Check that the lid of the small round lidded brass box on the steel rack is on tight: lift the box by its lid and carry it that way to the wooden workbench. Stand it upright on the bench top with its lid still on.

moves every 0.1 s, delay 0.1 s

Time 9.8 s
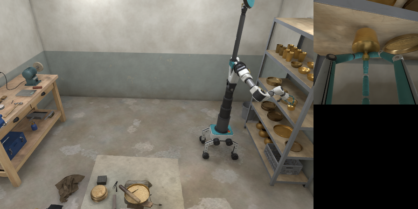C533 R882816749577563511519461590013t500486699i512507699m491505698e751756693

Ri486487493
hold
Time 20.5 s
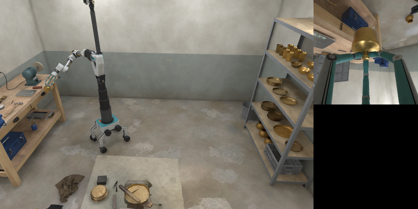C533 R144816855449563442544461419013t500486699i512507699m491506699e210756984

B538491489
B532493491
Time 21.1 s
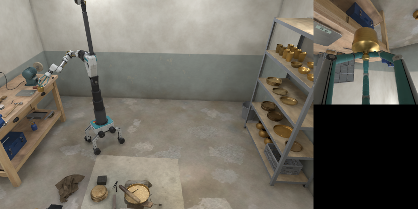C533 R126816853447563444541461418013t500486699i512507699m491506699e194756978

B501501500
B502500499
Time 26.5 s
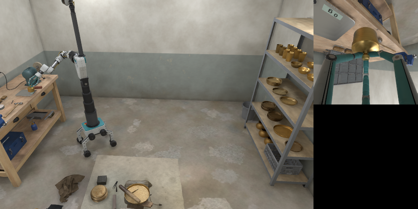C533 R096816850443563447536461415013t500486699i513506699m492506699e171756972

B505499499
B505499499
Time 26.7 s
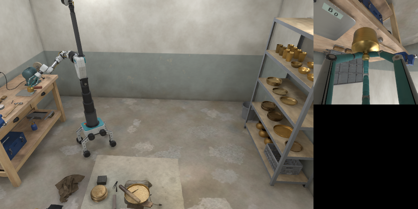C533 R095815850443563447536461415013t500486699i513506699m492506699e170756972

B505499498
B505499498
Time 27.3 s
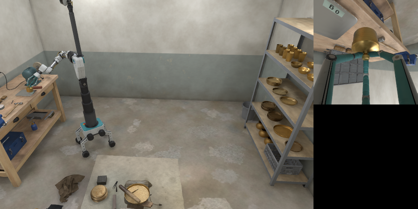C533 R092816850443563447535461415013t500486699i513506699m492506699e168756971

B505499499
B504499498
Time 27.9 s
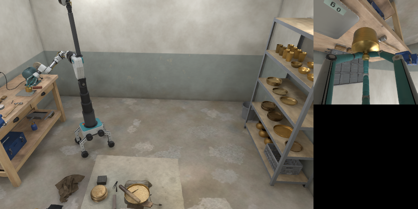C533 R089815850443563448535461415013t500486699i513506699m492506699e166756971

hold
B502500499
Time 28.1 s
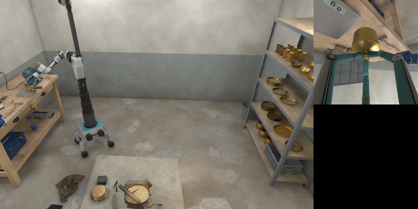C533 R088816850443563448535461415013t500486699i513506699m492506699e165756970

B502500500
B502500500
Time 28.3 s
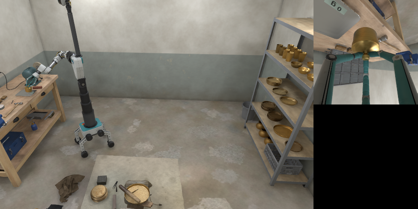C533 R088816850443563448535461415013t500486699i513506699m492506699e165756970

B501499500
hold
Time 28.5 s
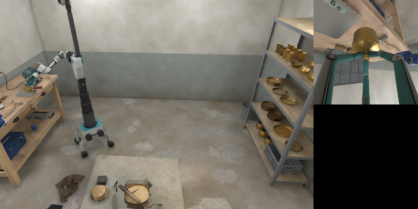C533 R088816850443563448535461415013t500486699i513506699m492506699e165756970

Rt501512496i484486492m504497498 B501500500
hold
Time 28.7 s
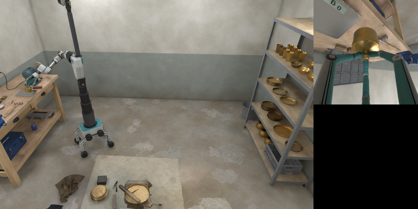C533 R088815850443563448535461415013t500486699i513506699m492506699e165756970

hold
hold
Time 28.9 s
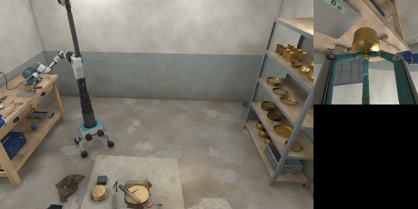C533 R087816850443563448535461415013t500486699i513507699m491505699e164756970

hold
hold
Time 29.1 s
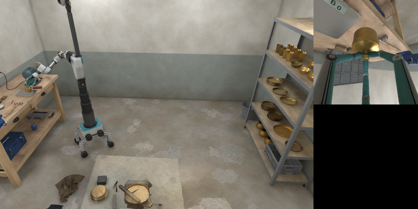C533 R087815850443563448535461415013t500486699i512507699m491505699e164756970

R496499495501500499500
R490499490502500498500
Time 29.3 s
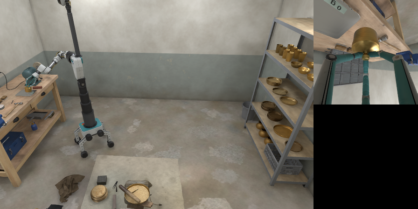C533 R087816850443563448535461415013t500486699i512507699m491505699e164756970

R483501483503500497500
R477503479504500496500
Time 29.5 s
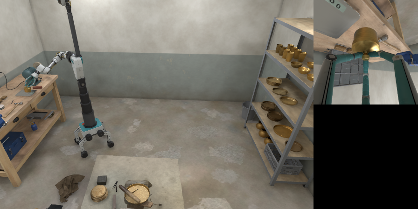C533 R086816849443564448534461414013t500486699i512507699m491505699e163757969

R475505476504500496500
R474507475504500496500
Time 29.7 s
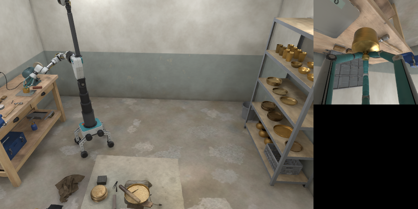C533 R082817846445566450534462414013t500486699i512507699m491505699e160761964

R475510475504500496500
R474512475504500496500
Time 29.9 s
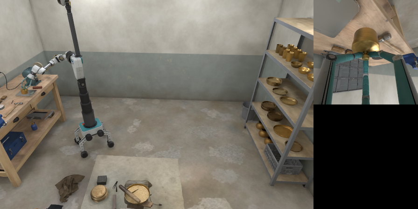C533 R077819841447570451532464413013t500486699i512507699m491505699e157764959

R474516476504500495500
R475519476504500495500
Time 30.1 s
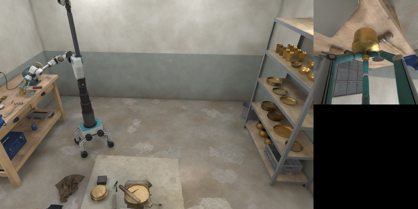C533 R072822837449572453532465412013t500486699i512507699m491505699e153767952

R478522479504501496500
R483524482503501497500
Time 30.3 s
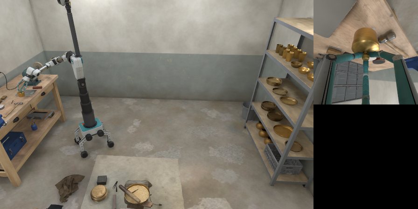C533 R067825833451575455531466411013t500486699i512507699m491505699e150769946

R490523489
R496521495501500500500
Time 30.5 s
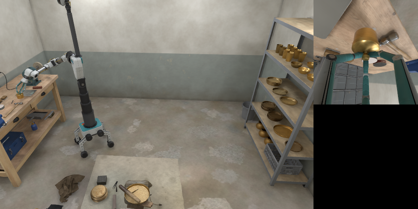C533 R064830830453576456529467410013t500486699i512507699m491505699e148772940

R500519499
R502516500
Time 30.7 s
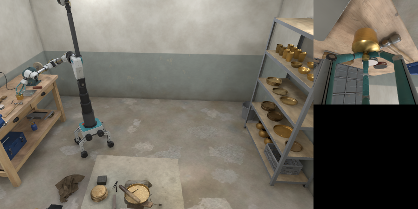C533 R064833829453577457529467410013t500486699i512507699m491505699e148773938

R501513500
R501510500
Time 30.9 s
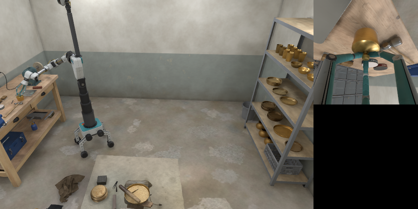C533 R064837829453577457530467410013t500486699i512507699m491505699e148775937

R502507500
R502505500
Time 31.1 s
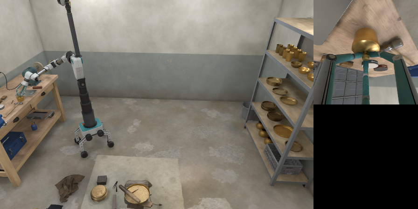C533 R063839829453577456530467410013t500486699i512507699m491505699e149776937

R502503500
hold
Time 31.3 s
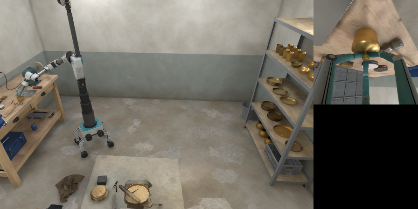C533 R063839829452576456530467410013t500486699i512507699m491506699e149776937

hold
R502500500t501509497i489488495m504499499
R502498500t500503499i496496498m501499499
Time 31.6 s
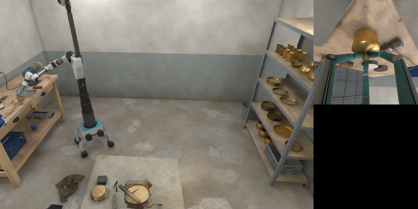C533 R063840829452576456530467410013t500486699i512507699m491506699e149776937

R502495500t500499500i501500500m499500500
R503491501t500499500i501500500m499500500
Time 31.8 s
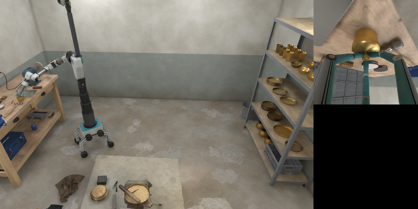C533 R063839829453577456530467410014t500486699i512508699m491506699e149776937

R506485503t500498500i501500500m498501500
R509479506t500498500i501501500m498501500
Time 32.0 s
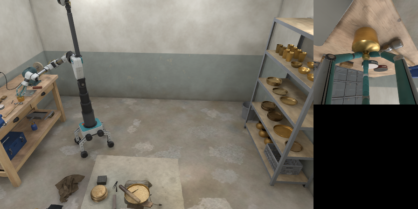C533 R064838829453577457530467410017t500484699i514509699m490506699e149776937

R514471511t500494500i505502500m494504500
R517463514t500492500i508504500m490506500
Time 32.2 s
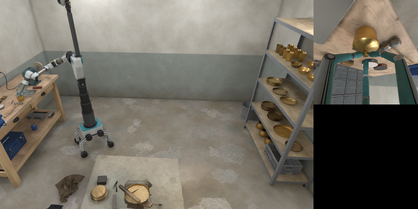C533 R065835831453577457530467410020t500483699i515509699m488507699e149775939

R520456517i506503500e503474527
R522452518
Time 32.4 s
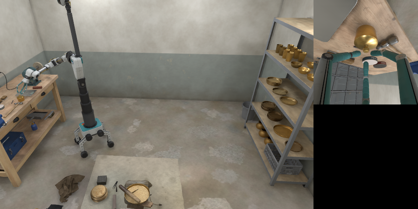C533 R067831833452576457530467410029t500478699i519511699m484510699e150772942

R522453518m498501500
R521456517
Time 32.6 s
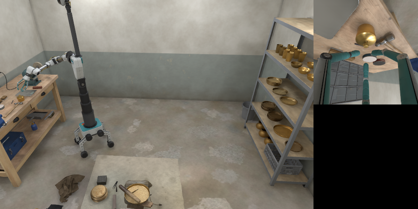C533 R071821836452576457530467410037t500475699i521512699m479513699e150767947

R518464514
R513472510
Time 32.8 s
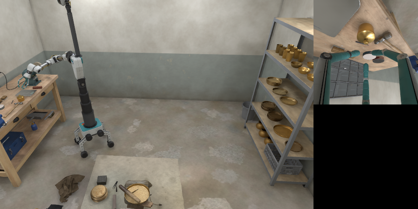C533 R074815839452576457530467410037t500475699i521512699m478513699e151763951

R508483505
hold
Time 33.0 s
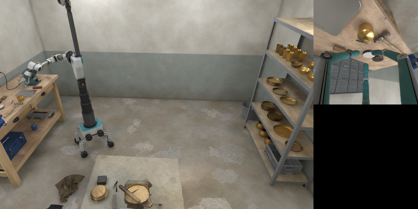C533 R076810841452576456530467410037t500475699i521512699m478513699e152760954

hold
R502498500
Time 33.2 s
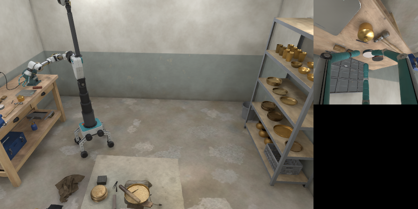C533 R077809841453577457530467410037t500475699i521512699m478513699e152759954

hold
hold
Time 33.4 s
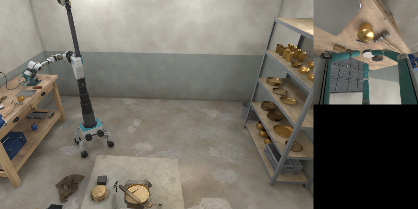C533 R077808841453577457530467410037t500475699i521512699m478513699e152759954

hold
hold
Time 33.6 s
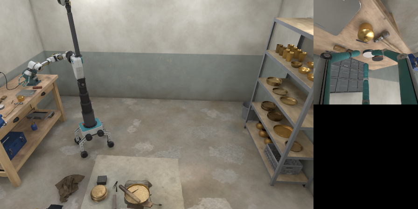C533 R077808842453577456530467410037t500475699i521512699m478513699e152759955

hold
hold
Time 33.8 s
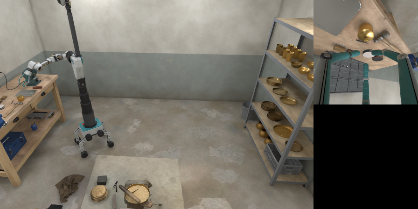C533 R077808842453577457530467410037t500475699i521512699m478513699e152759955

done
